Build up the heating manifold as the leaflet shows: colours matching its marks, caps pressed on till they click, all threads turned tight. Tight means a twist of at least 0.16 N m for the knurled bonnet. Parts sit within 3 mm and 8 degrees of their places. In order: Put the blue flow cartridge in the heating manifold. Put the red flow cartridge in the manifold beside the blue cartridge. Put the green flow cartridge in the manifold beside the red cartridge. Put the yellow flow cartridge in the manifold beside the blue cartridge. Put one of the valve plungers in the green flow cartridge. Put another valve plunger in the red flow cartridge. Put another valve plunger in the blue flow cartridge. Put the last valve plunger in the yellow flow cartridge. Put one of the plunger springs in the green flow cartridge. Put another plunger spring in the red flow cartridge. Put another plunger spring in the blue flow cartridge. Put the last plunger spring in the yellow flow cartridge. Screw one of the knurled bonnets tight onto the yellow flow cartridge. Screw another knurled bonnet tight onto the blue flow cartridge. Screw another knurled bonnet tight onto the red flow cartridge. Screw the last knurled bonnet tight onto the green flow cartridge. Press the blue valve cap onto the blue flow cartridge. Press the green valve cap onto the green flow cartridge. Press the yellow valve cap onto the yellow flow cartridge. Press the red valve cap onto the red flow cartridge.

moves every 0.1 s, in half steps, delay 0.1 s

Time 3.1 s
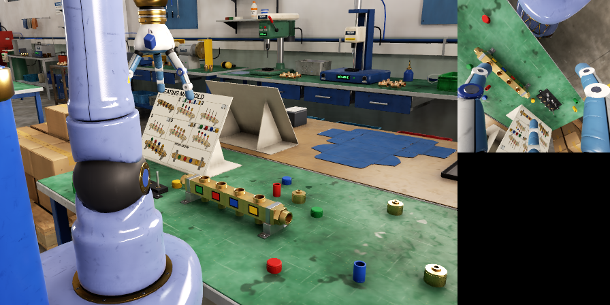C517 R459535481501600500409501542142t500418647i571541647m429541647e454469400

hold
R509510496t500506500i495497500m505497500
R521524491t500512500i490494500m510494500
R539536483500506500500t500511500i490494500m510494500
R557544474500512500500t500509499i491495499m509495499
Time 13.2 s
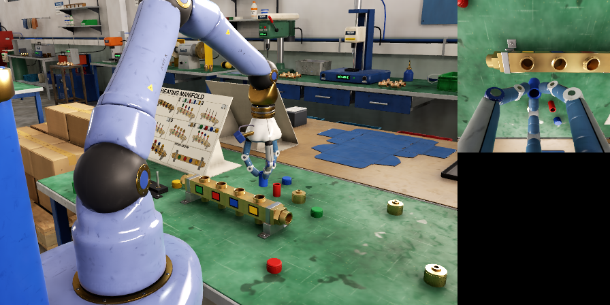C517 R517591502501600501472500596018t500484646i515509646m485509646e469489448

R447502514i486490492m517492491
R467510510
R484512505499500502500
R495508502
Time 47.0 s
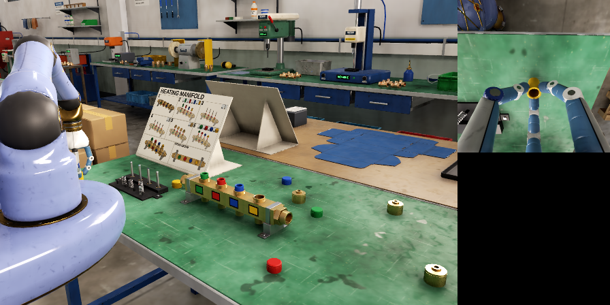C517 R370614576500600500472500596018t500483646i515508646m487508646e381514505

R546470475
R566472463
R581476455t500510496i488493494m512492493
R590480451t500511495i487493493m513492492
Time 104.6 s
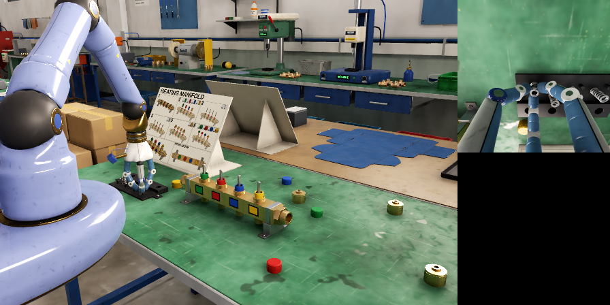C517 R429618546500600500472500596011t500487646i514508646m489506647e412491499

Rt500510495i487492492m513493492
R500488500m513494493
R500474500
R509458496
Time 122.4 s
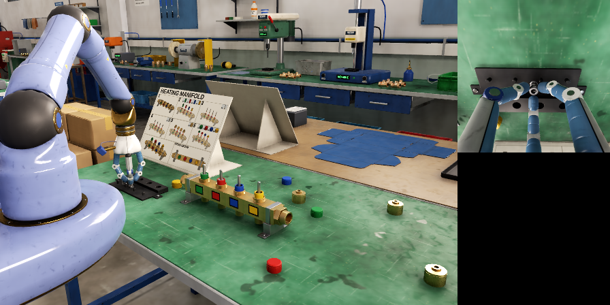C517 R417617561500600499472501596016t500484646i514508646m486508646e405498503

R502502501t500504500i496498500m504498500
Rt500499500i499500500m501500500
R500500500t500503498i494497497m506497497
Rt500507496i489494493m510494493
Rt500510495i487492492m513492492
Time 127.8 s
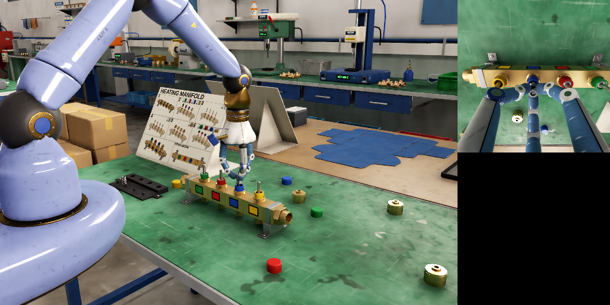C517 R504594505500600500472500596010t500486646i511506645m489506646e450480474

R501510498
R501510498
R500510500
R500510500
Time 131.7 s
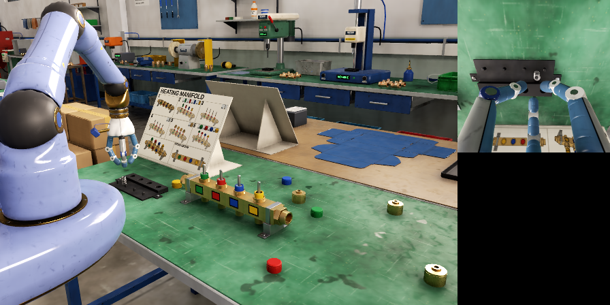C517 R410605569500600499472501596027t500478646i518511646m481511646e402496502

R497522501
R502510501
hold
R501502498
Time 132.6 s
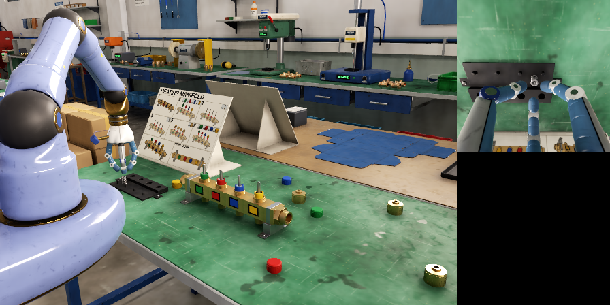C517 R410609569500600500472500596027t500478646i518511646m481511646e401499504

R497534501t500504500i496498500m504498500
R498532499t500504500i496498500m504498500
R499522497t500504500i496498500m504498500
R500510500t500504500i496498500m504498500
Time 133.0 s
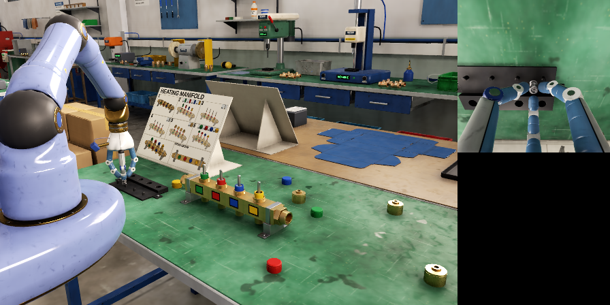C517 R409616569500600500472500596017t500483646i514508646m485508647e401504506

Rt500504500i496498500m504498500
Rt500501499i498498498m503498498
Rt500505497i492495495m508495495
Rt500509495i488493492m512493492
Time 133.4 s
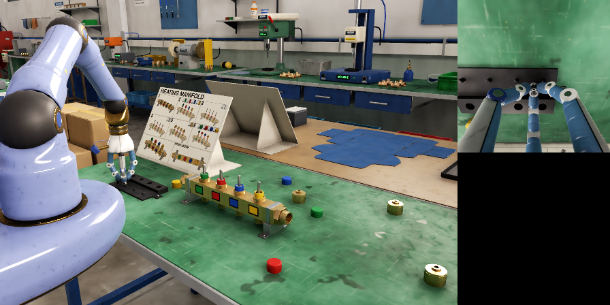C517 R409617569500600500472500596012t500486647i512507647m488507647e401504506

Rt500510495i487493493m513493493
Rm512494493
R500490500
R501476498i489493493
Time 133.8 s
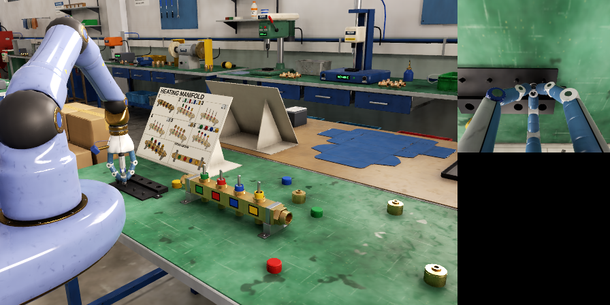C517 R409618569500600500472500596010t500487646i511506645m489506646e401504506

R509460491
R518448483
R537448465
R553452449
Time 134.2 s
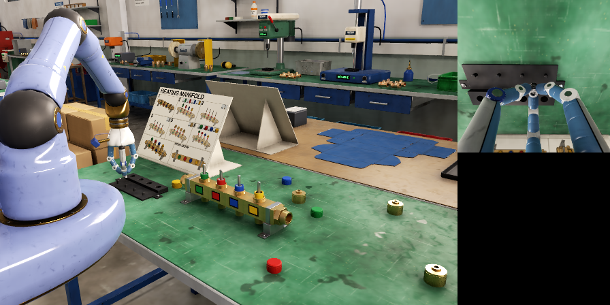C517 R411610567500600500472500596010t500486646i511506645m489506646e402498503

R567462436e527444462
R572472430e529452463
R575478429
R575478429
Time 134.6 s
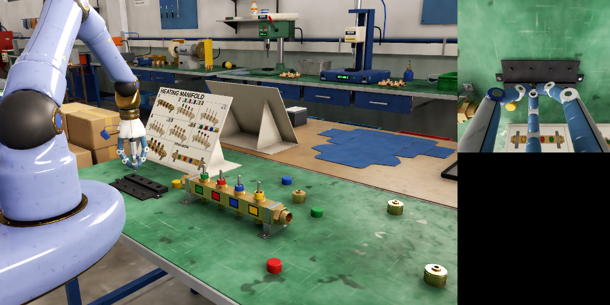C517 R424602554500600501472499596010t500486646i511506645m489506646e408486495

R573478428
R574478426
R575478429
R577478430
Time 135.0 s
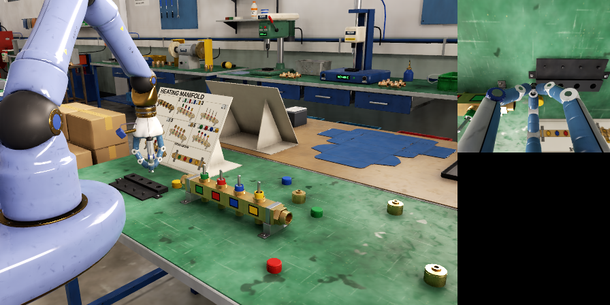C517 R440597539500600501472499596010t500486646i511506645m489506646e417477486

R578478431
R578478436
R583478443e529486472
R588478448
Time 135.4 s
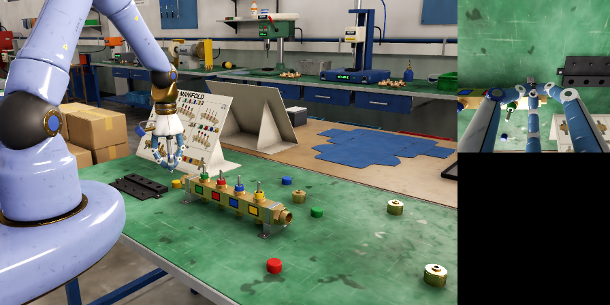C517 R457592524500600501472499596010t500486646i511506645m489506646e425471477

R590478451t500510495i490493494
R592478452
R594478453
R594478453
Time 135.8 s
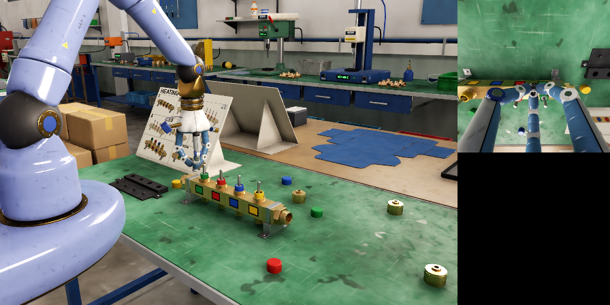C517 R477587513500600500472500596010t500487646i511506645m489506646e433470472

R591480454
R591480454
R593478455
R591480454
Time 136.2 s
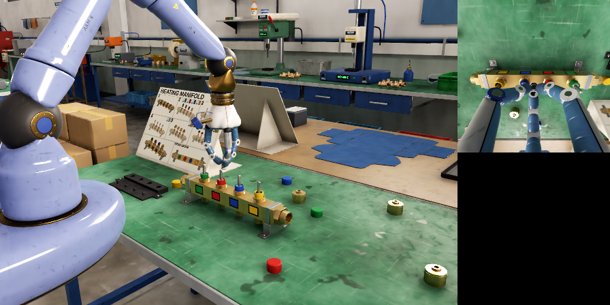C517 R497583502500600500472500596010t500487646i511506645m489506646e442471468

R579494459e539522496
R564510466
R539522483
R518526492
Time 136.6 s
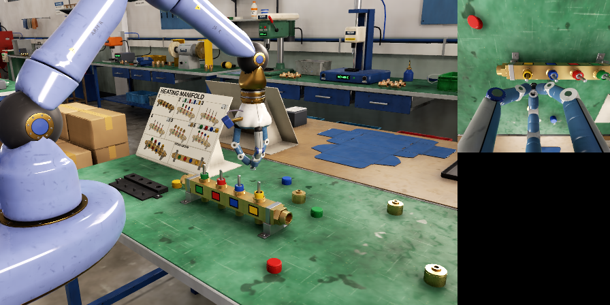C517 R514581493499600500472500596010t500487646i511506645m489506646e451476466

R506520497
R502510501
hold
hold
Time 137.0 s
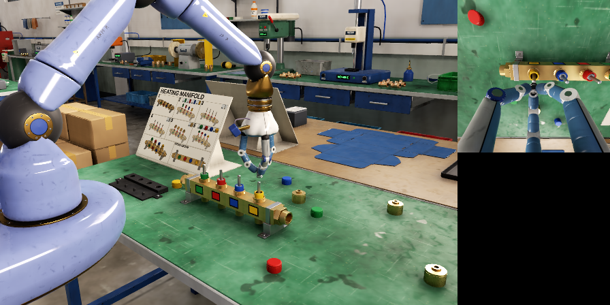C517 R517586492500600500472500596010t500487646i511506645m489506646e454478467

R498500499
hold
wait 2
R500502500
R498506499
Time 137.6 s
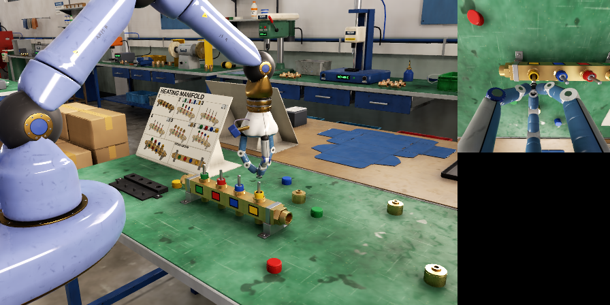C517 R517586492500600500472500596010t500487646i511506645m489506646e454478467

R498508499
R498510499
R499510497
R501510498
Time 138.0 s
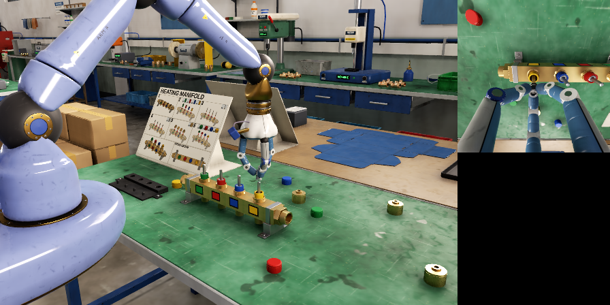C517 R516588492500600500472500596010t500487646i511506645m489506646e455479467

R500510500
R500510500
R500510500
R500510500
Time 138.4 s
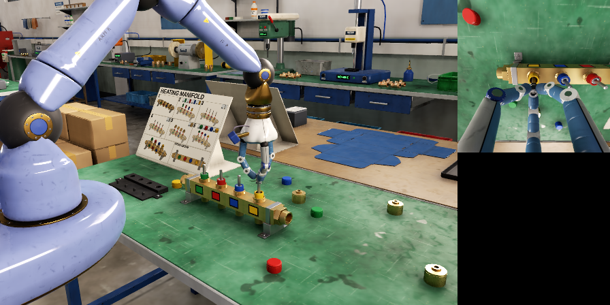C517 R517590492500600500472500596010t500487646i511506645m489506646e455480468

R500510500
R500510500
R500510500
R500510500
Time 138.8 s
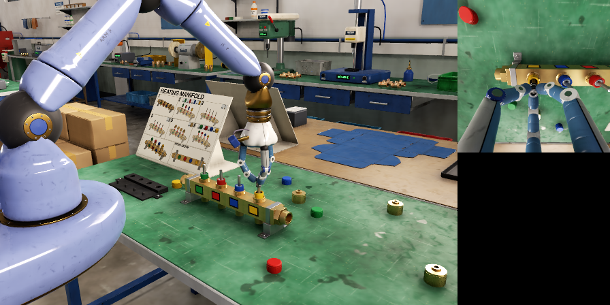C517 R517592492500600500472500596010t500487646i511506645m489506646e456481468

R500510500
R501510498
R501510498i491492495
R500510500
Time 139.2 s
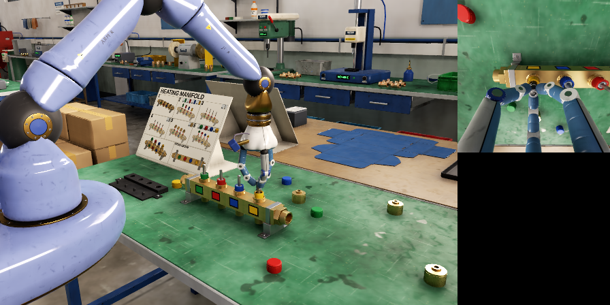C517 R517595492500600500472500596010t500487646i511506645m489506646e457482469

R500510500
R498510499
R498510499i489493494m510493494
R500510500
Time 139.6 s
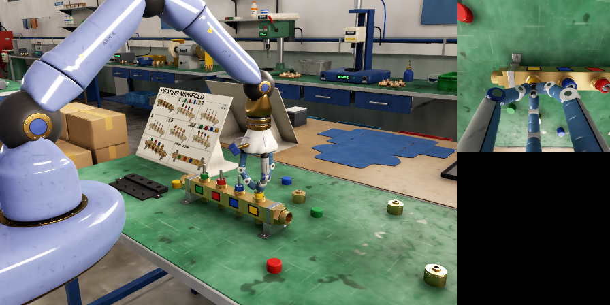C517 R517597492500600500472500596010t500487646i512506646m489506645e458483469

R500508500
hold
R500500500
hold
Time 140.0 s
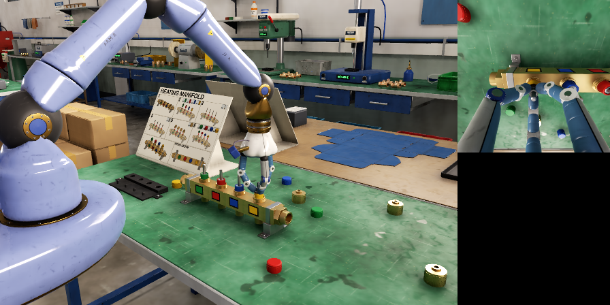C517 R516598492500600500472500596010t500487646i512506646m489506646e459484469

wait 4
R500498500t500508496i492495496m508495496
Rt500503499i497498499m503498499
R500496500t500499500i501500500m499500500
R500494500t500499500i501500500m499500500
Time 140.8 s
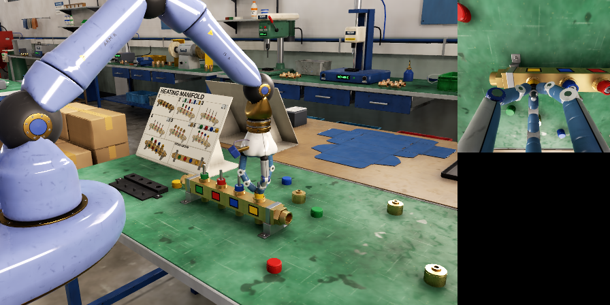C517 R516598492500600500472500596011t500486646i512507646m488506646e459484469

R500488500t500498499i502501499m499501499
R500480500t500498499m498501499
R500466500t500494500i505503500m495503500
R500456500t500489501i510506501m490506501
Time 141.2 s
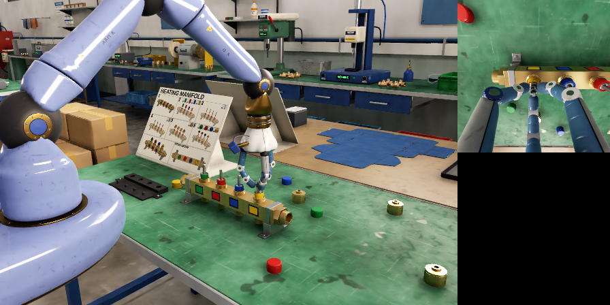C517 R516595492500600500472500596016t500483645i514507646m486507645e458482469

R500456500t500484501i514508501m486509501
R500464500i512507501m488508501
R502480501t500493500m492505500
R500494500
